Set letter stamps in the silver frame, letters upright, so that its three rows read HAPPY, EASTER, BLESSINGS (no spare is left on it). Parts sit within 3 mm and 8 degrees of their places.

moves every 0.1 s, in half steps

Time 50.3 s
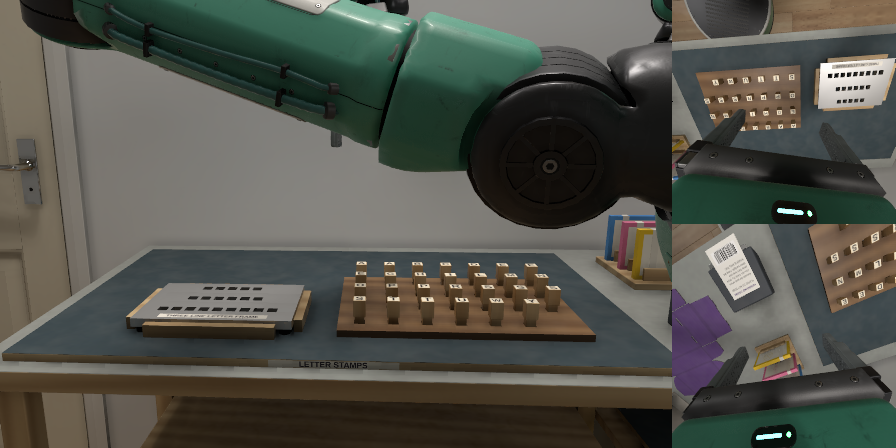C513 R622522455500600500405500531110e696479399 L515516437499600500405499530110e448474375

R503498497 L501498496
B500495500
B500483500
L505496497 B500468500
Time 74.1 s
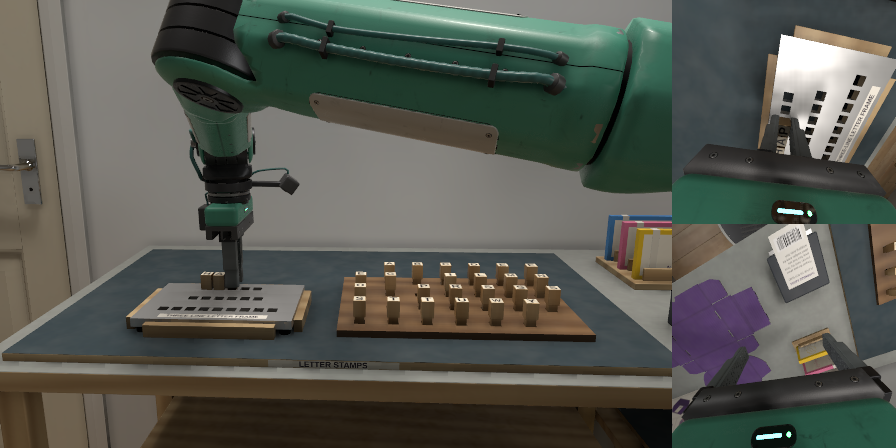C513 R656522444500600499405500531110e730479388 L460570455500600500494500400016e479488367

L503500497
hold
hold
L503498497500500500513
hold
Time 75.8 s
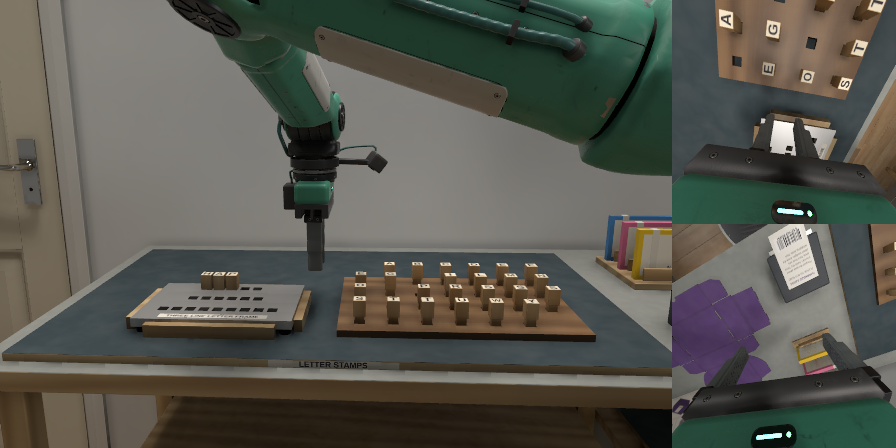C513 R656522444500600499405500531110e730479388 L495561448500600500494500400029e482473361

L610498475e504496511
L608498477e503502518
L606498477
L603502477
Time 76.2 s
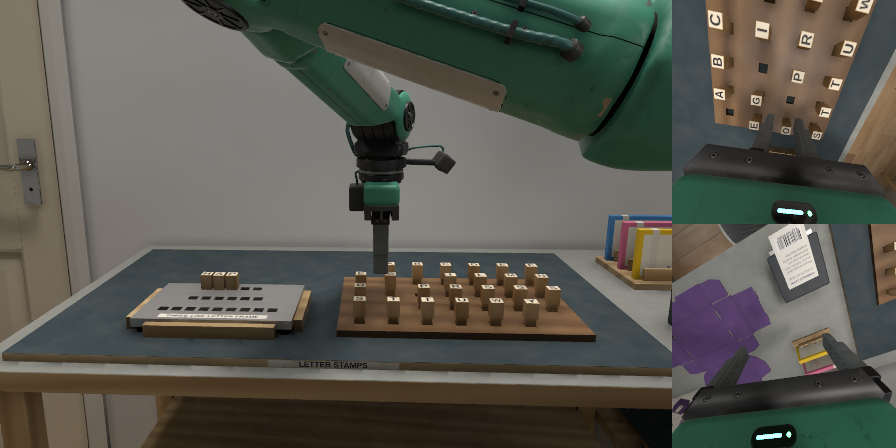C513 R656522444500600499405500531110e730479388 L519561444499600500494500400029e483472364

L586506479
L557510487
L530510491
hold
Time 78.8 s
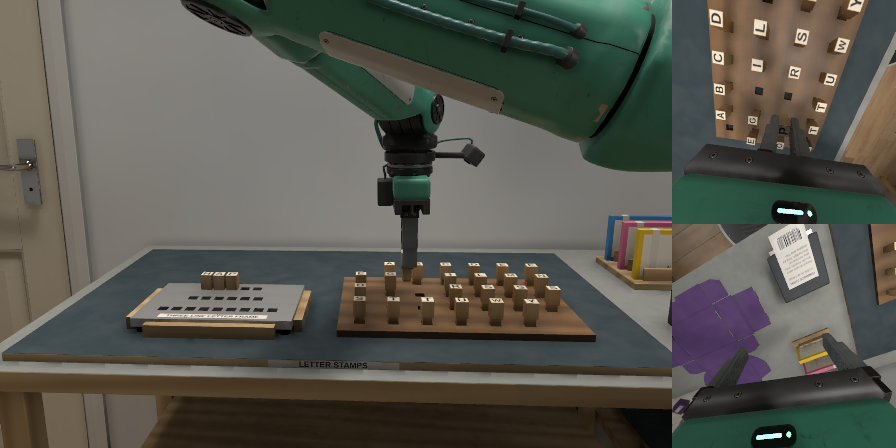C513 R656522444500600499405500531110e730479388 L524557443501600501494501400016e483473365

L398476518
L390494522
L390498522
L391498521
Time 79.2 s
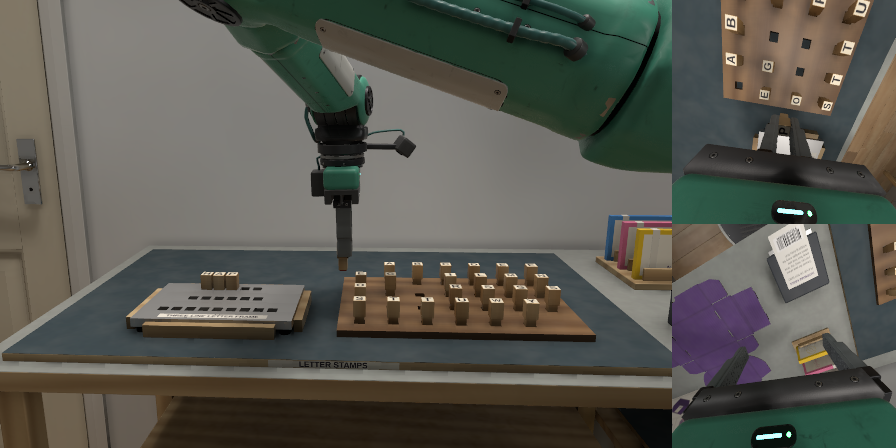C513 R656522444500600499405500531110e730479388 L500556448501600500494500400016e482471360

L390498519500500503500
L390500519
L393502519
L397512520
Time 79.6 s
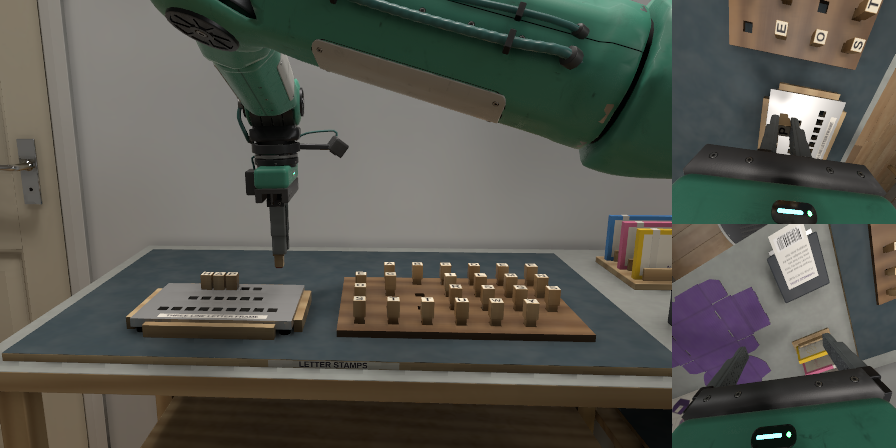C513 R656522444500600499405500531110e730479388 L476556452501600500494500400016e481476361

L409524517
L441532509
L473532502
L493520499
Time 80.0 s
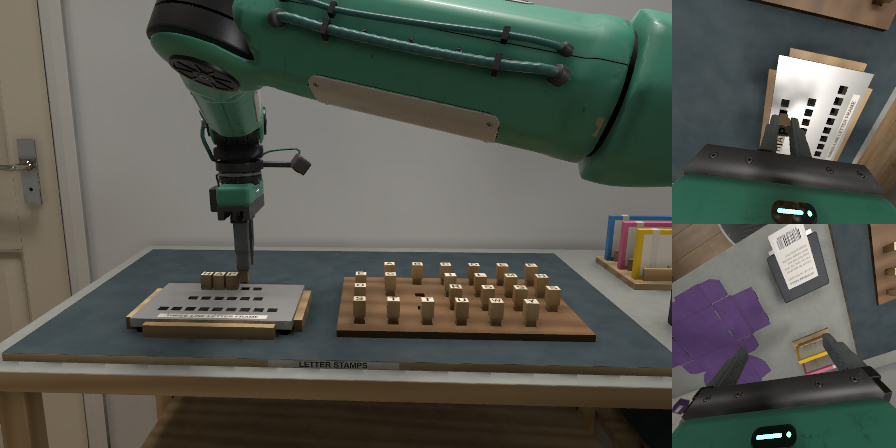C513 R656522444500600499405500531110e730479388 L465563454501600500494500400016e479483365

hold
hold
hold
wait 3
L504498498
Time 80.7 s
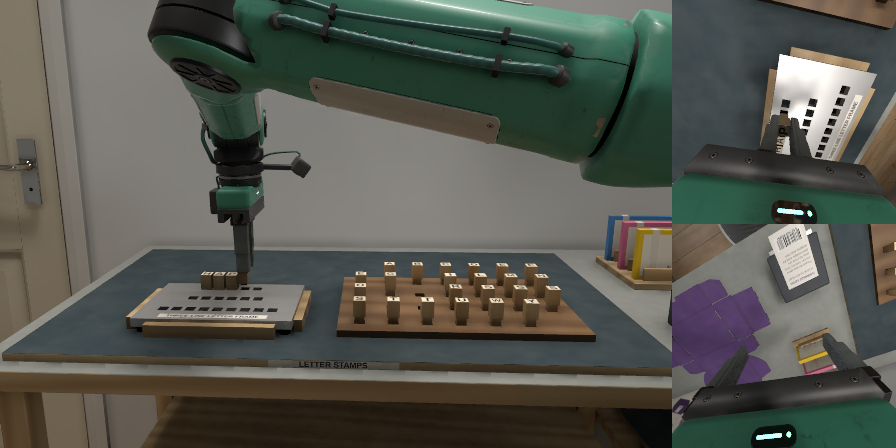C513 R656522444500600499405500531110e730479388 L465563454500600500494500400016e479484365

hold
hold
hold
L501504496
L501512496
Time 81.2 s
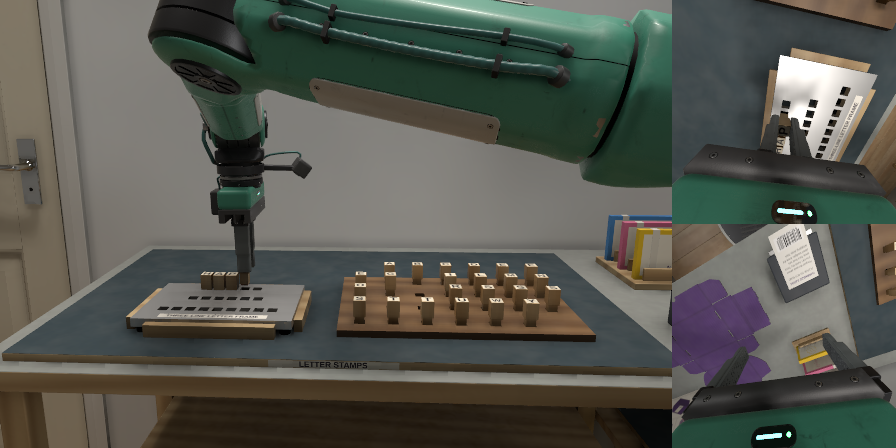C513 R656522444500600499405500531110e730479388 L465564455500600500494500400016e479484365

L503520497
L501524498
L501522498
L503516497
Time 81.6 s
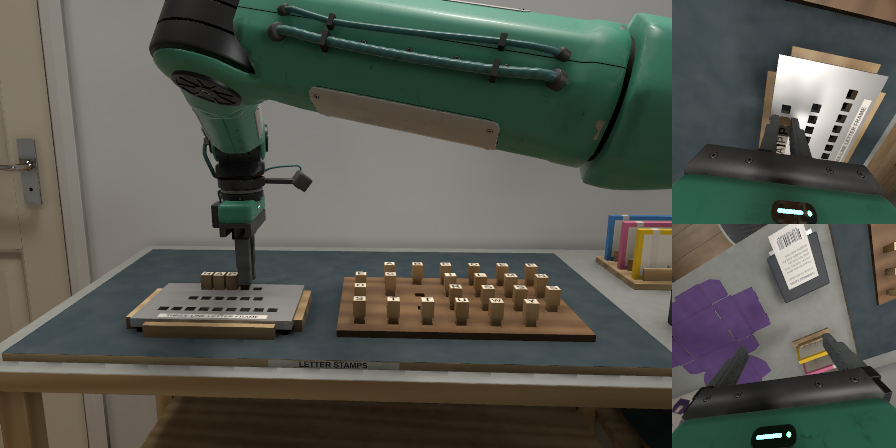C513 R656522444500600499405500531110e730479388 L465569455501600500494500400016e479486366

L503508497
hold
hold
L503498497500500500513
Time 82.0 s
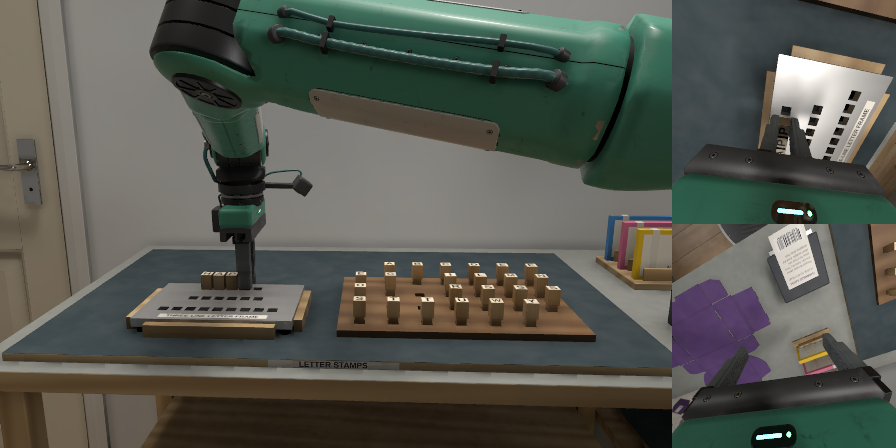C513 R656522444500600499405500531110e730479388 L465570455500600500494500400016e479487366

hold
L500498497
hold
L501486496
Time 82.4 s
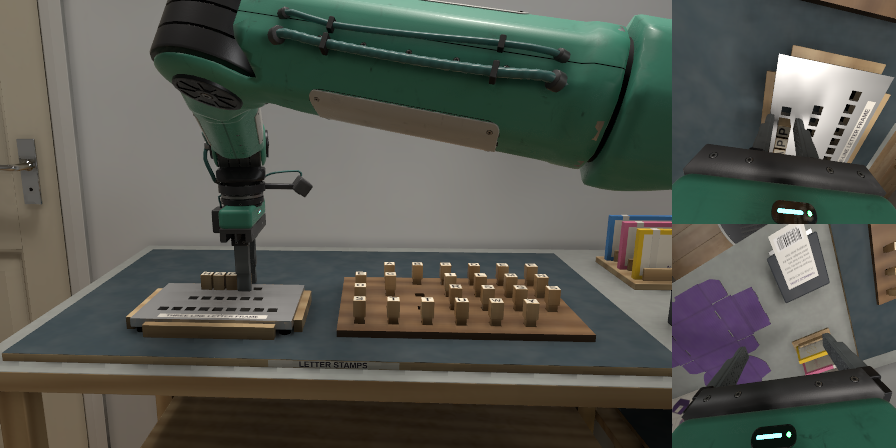C513 R656522444500600499405500531110e730479388 L465571455500600500494500400029e479487367

L503466497e503488500
L523452490e505470494
L557452479
L585464474
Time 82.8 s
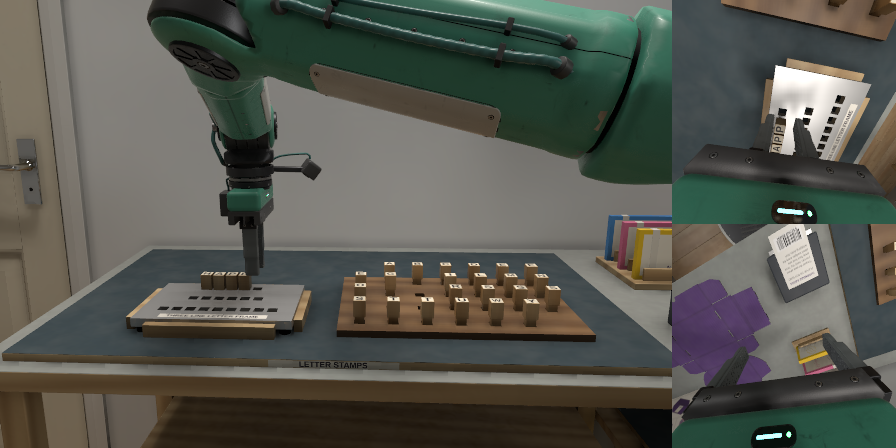C513 R656522444500600499405500531110e730479388 L471563453500600500494500400029e480480364

L597482468
L603494467
L603498467
L603498467
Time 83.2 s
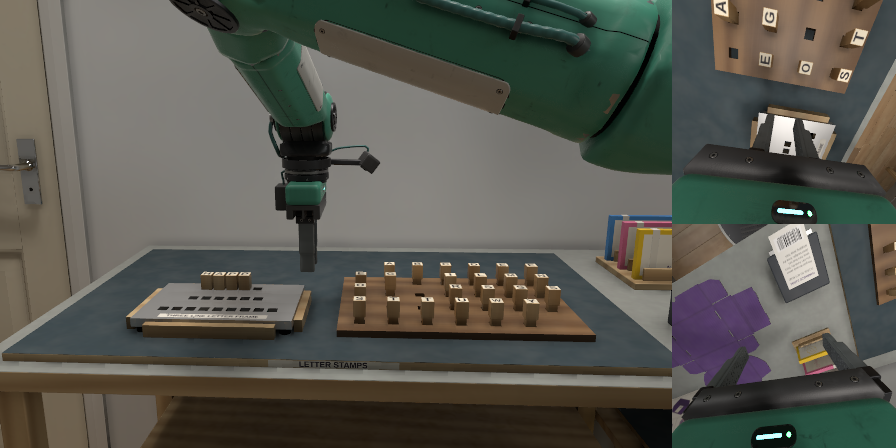C513 R656522444500600499405500531110e730479388 L492561447500600500494500400029e482472360

L604496466
L603496467e507488508
L603496467
L603498467
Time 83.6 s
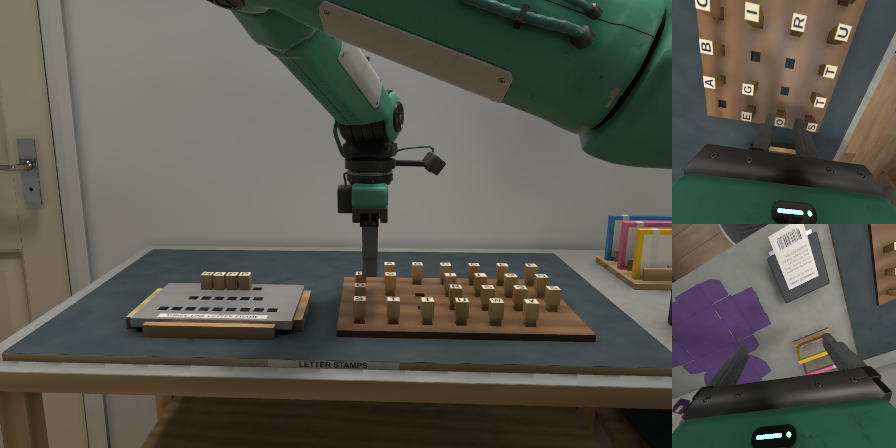C513 R656522444500600499405500531110e730479388 L515561440500600500494500400029e483468360

L603498467
L602498466
L602496466
L602496466e499536540
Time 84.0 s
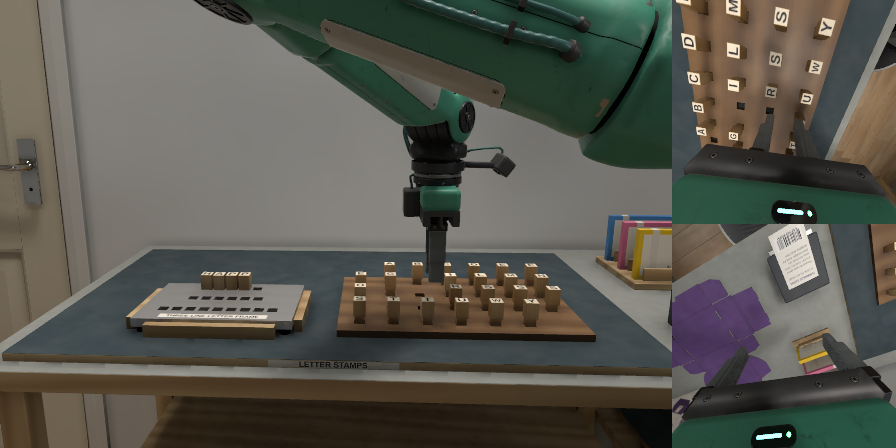C513 R656522444500600499405500531110e730479388 L537561434500600500494500400029e483471365

L603498467e501544550
L597500468e506544556
L588502470e519516559
L576506476
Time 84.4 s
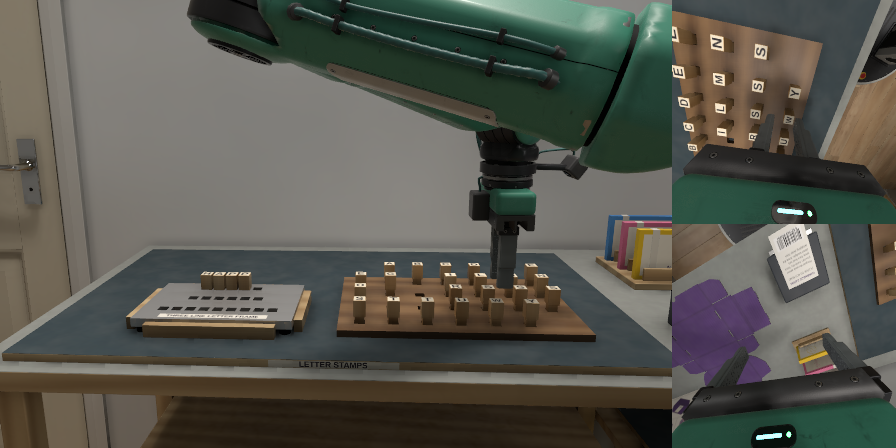C513 R656522444500600499405500531110e730479388 L558561427499600501494501400029e485477376

L556512481
L534512486
L513506493500500497500
hold
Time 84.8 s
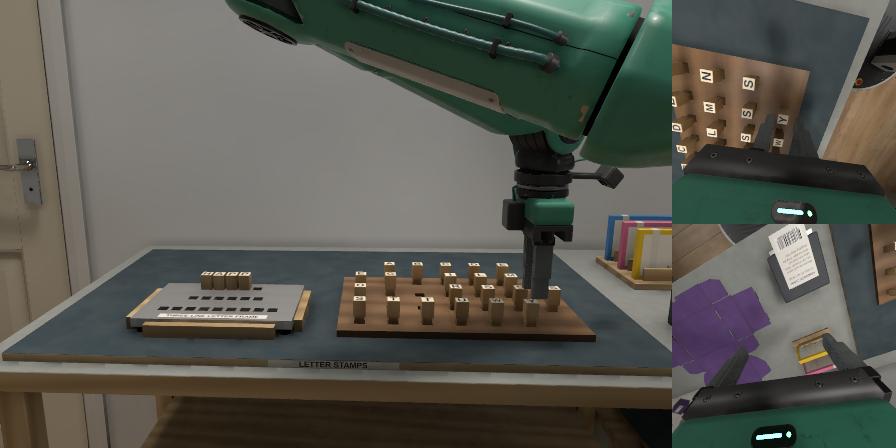C513 R657522444500600499405500531110e730479388 L566564425500600500494500400029e490473383

hold
L501498498
L503500500
L502508501
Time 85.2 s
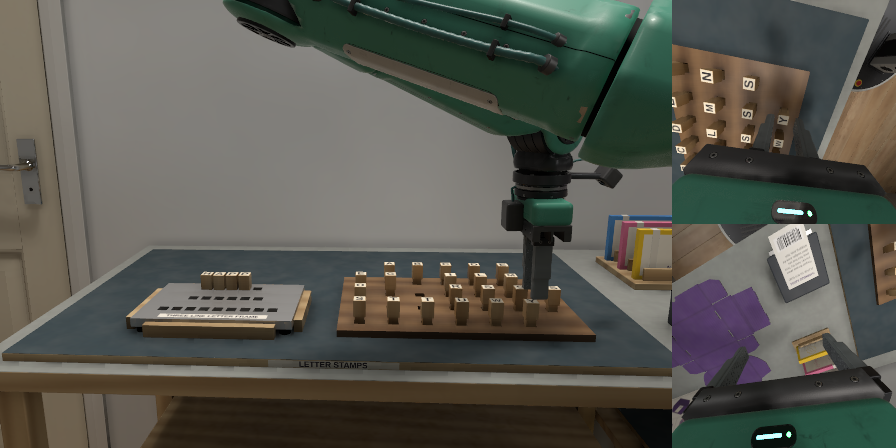C513 R656522444500600499405500531110e730479388 L566564425501600500494500400029e490473383

L500514500
L500516497
L501518498
L501522498
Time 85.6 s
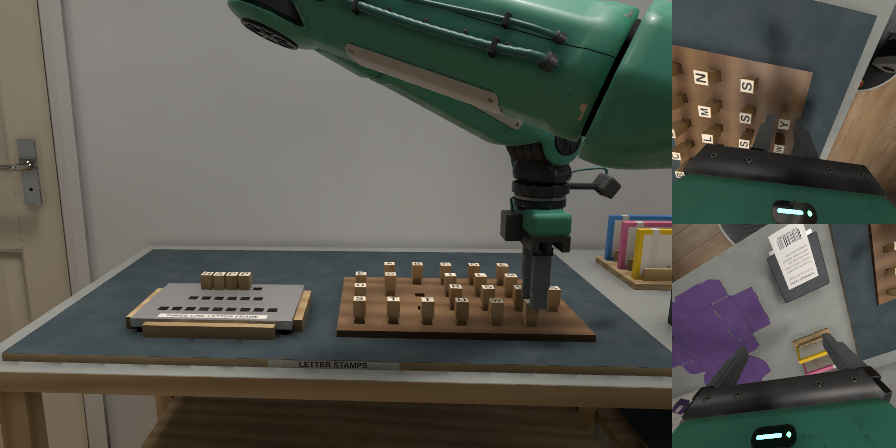C513 R656522444500600499405500531110e730479388 L566568425501600500494500400029e491473385

L500520497
L500512497
L501504498
hold
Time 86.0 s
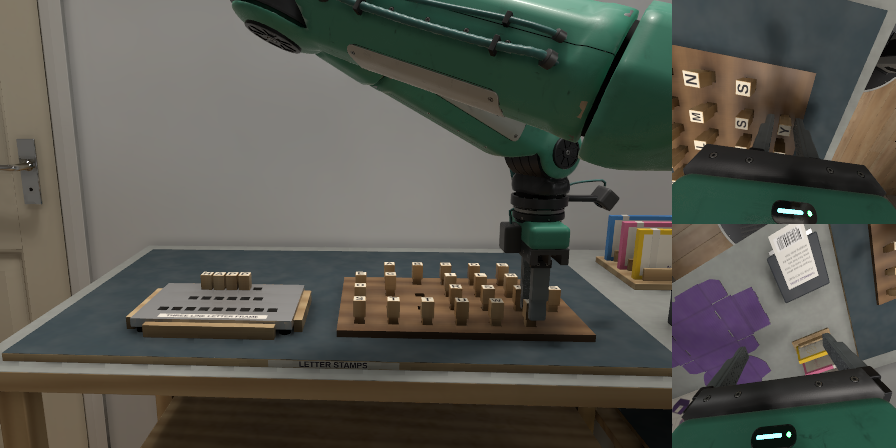C513 R656522444500600499405500531110e730479388 L566571425501600500494500400029e492474387

hold
L501498496499500502471
hold
L501498498
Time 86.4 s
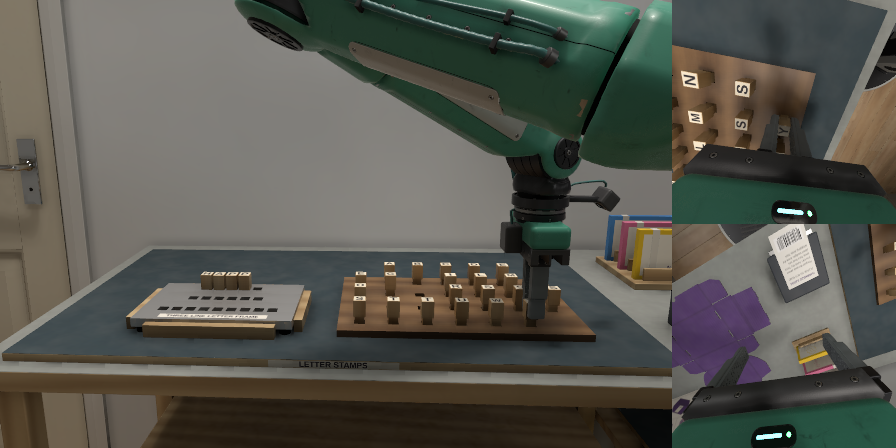C513 R656522444500600499405500531110e730479388 L566571425500600500494500400016e492473387

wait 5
L500498497
hold
L500498497
L500498497
hold
hold
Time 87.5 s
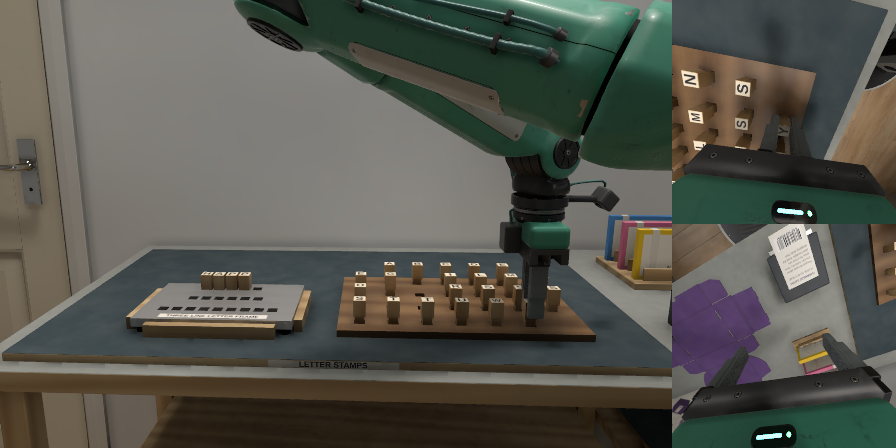C513 R656522444500600499405500531110e730479388 L566571425500600500494500400016e492474387

L500480497
L500458497
L482438503
L458428510
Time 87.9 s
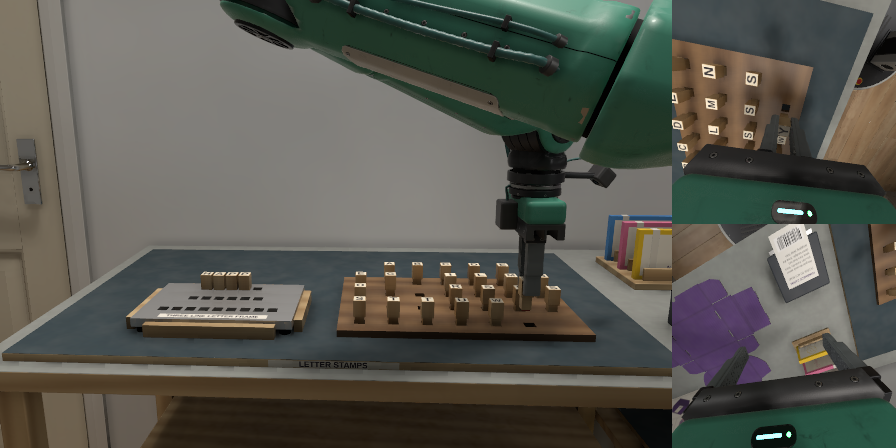C513 R657522444500600499405500531110e730479388 L563562426500600500494500400016e489474382

L435444517e459530436
L418470522502502501500e476496440
L408486526e488478447
L401492528e490482451
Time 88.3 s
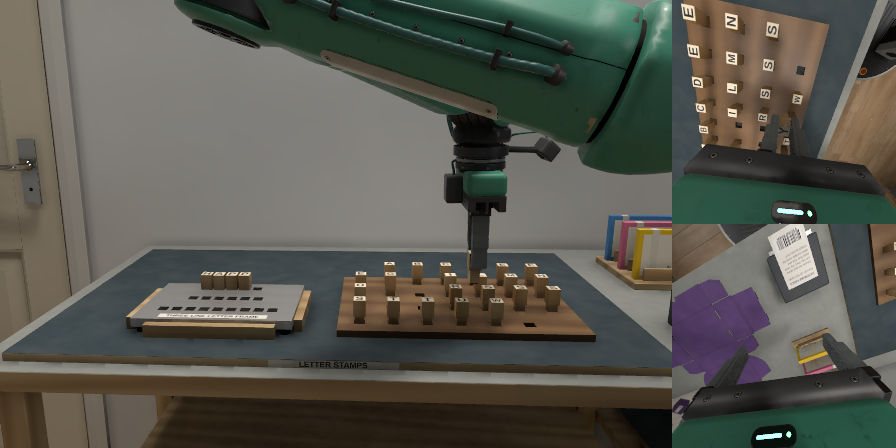C513 R656522444500600499405500531110e730479388 L545555432501600500493500400016e483475368

L398498528
L395500529
L395500529
L397498530
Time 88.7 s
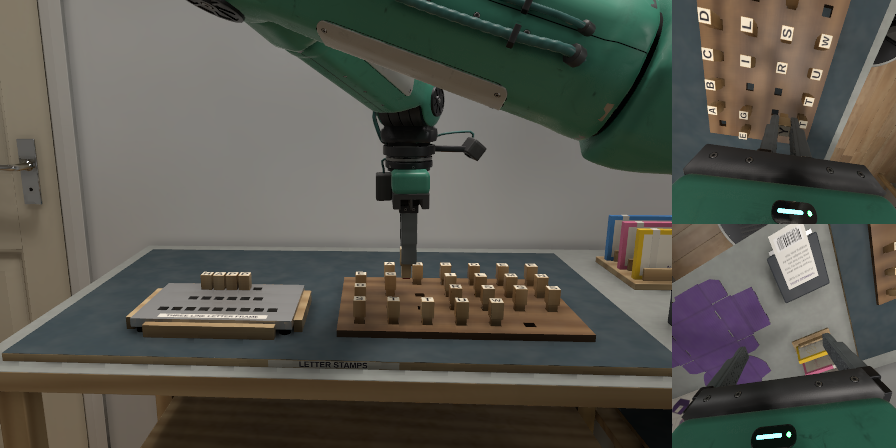C513 R656522444500600499405500531110e730479388 L522556438501600500493500400016e482470360

L395498531
L398498531
L399498530
L398498528
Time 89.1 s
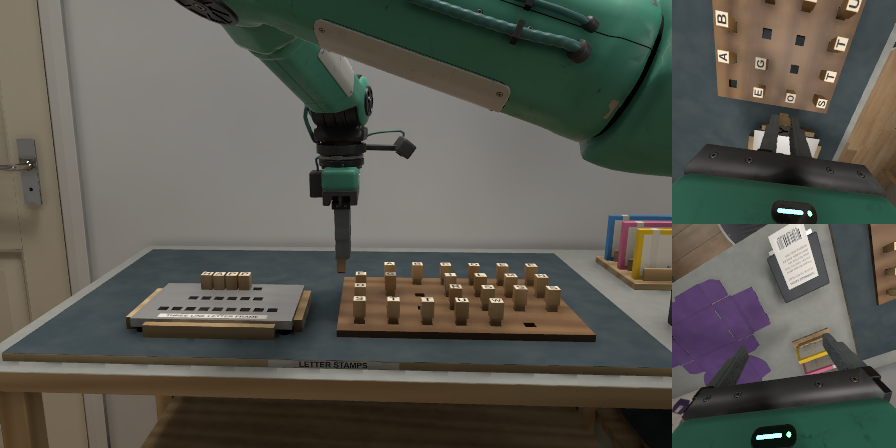C513 R656522444500600499405500531110e730479388 L500556445501600500493500400016e481471358

L397498530
L397498530
L401506528
L408518526
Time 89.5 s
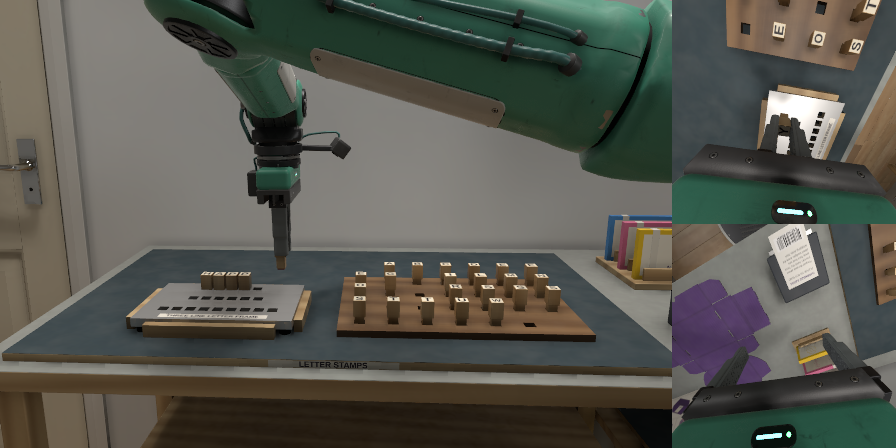C513 R656522444500600499405500531110e730479388 L477557452501600500493500400016e480477361

L431530519
L464534510
L489526501
hold
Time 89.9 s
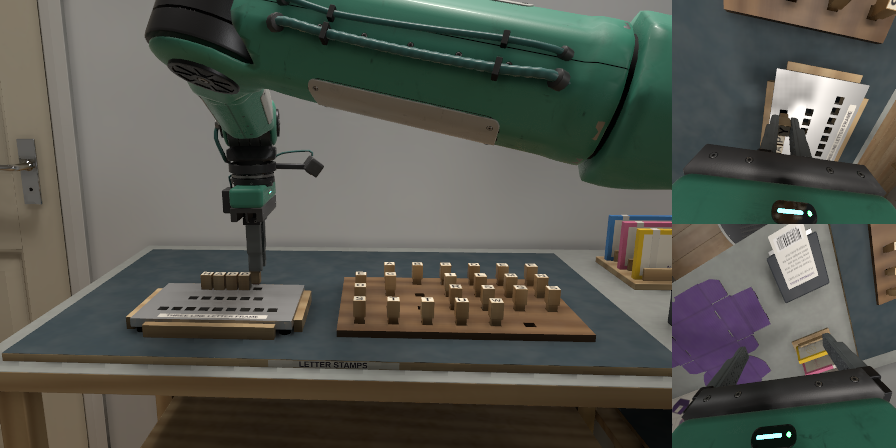C513 R656522444500600499405500531110e730479388 L469563454500600500493500400016e479484364

hold
hold
L501498498
L501502498
L503510497
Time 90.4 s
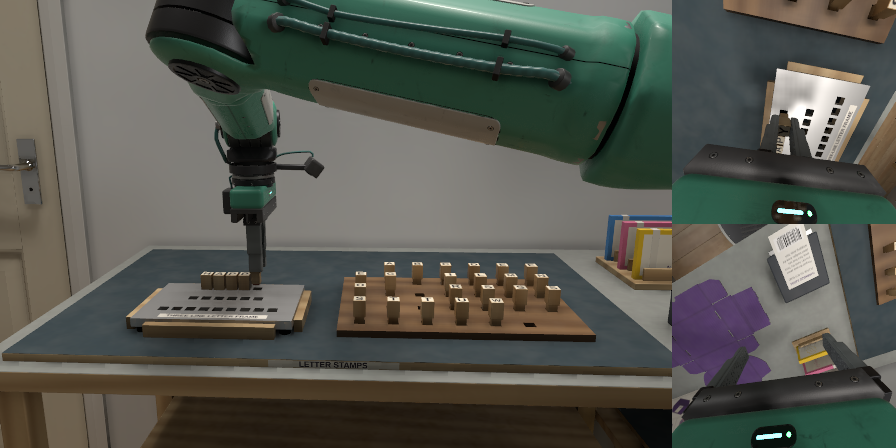C513 R656522444500600499405500531110e730479388 L470564454500600500493500400016e479484364

L504518498
L504522498
L501522498
L500520497
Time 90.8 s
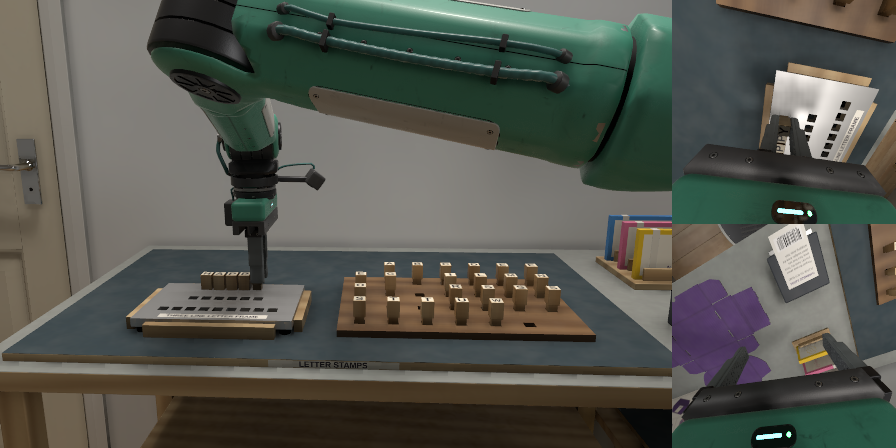C513 R656522444500600499405500531110e730479388 L470569454500600500493500400016e479486365

L500512497
hold
L503498497
hold
hold
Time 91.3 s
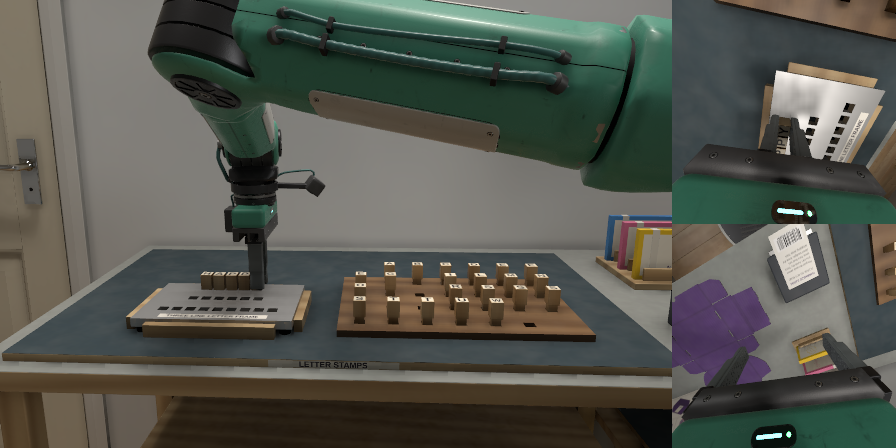C513 R656522444500600499405500531110e730479388 L470570454500600500493500400016e479487366

L501498496500498500513
hold
hold
L501498498
L501488498
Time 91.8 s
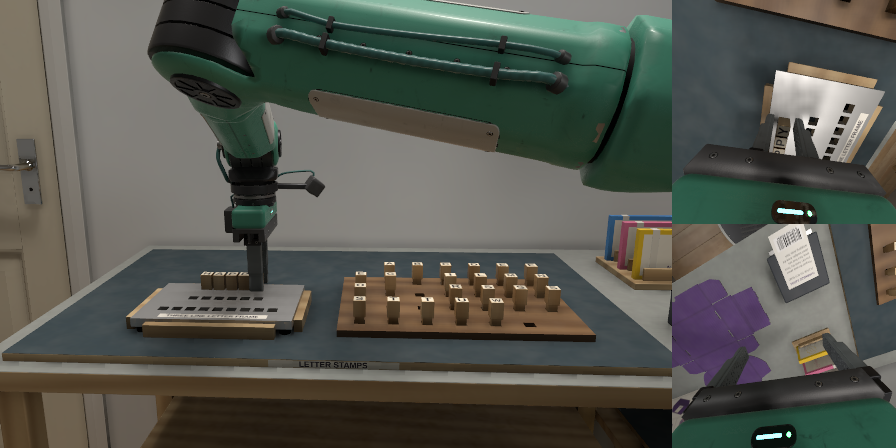C513 R656522444500600499405500531110e730479388 L470571454500600500494500400029e479487366

L501472498
L517458498
L547452499
L574460500e504484501
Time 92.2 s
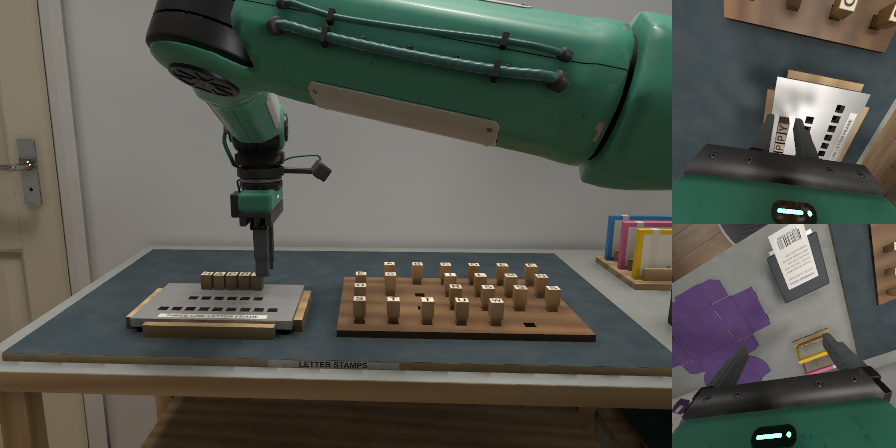C513 R656522444500600499405500531110e730479388 L474563454500600500494500400029e479484364

L591478501
L596492502
L596498502501502498500
L591500501
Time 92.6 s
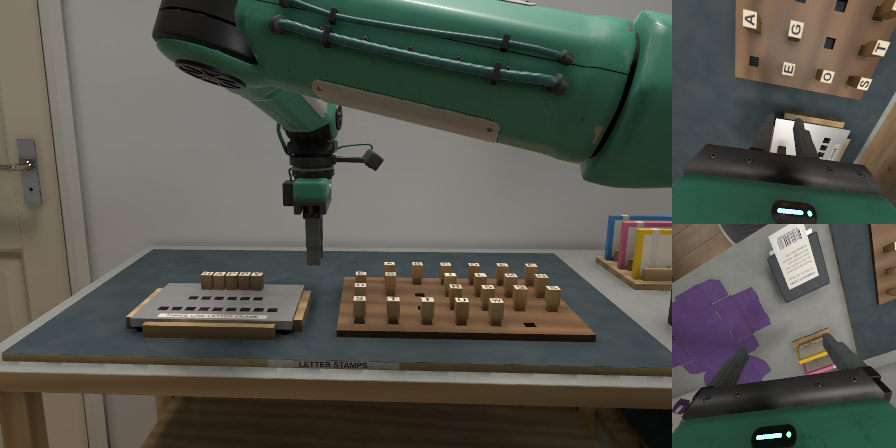C513 R656522444500600499405500531110e730479388 L494561456500600500494500400029e480483366

L588502499
L571506501
L547510499
L524508499
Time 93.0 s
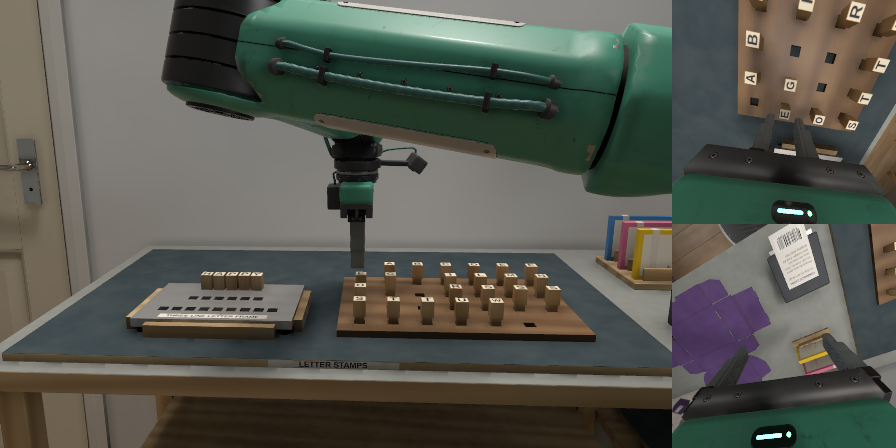C513 R656522444500600499405500531110e730479388 L509563456500600500493500400029e479490369

hold
L503498497
hold
hold
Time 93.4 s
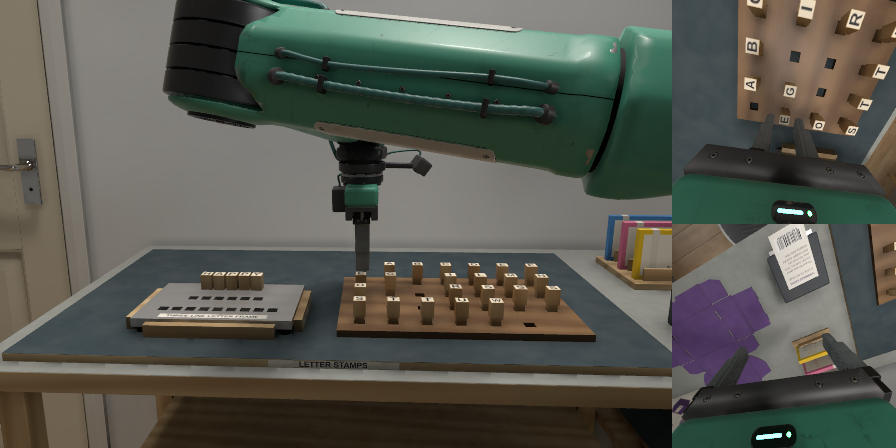C513 R656522444500600499405500531110e730479388 L510563457500600500493500400029e479492370

L501514496
L501530496
L501532496
L500526497
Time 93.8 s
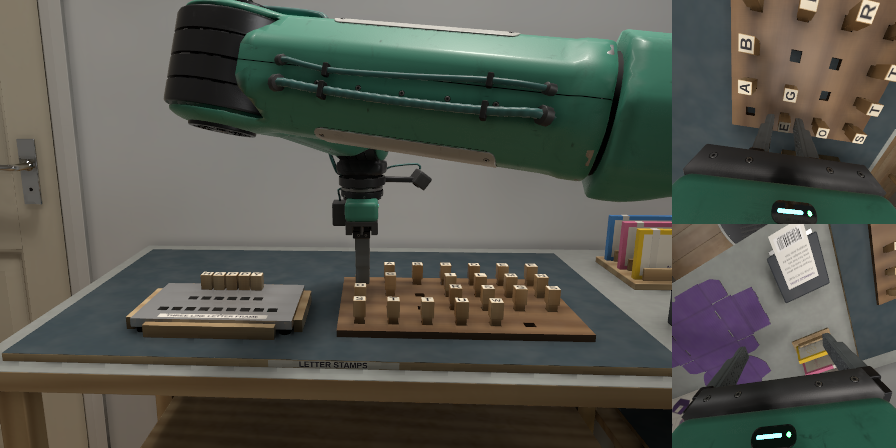C513 R656522444500600499405500531110e730479388 L510569456500600500493500400029e479493370

L500514497
L501504496
hold
L501498498
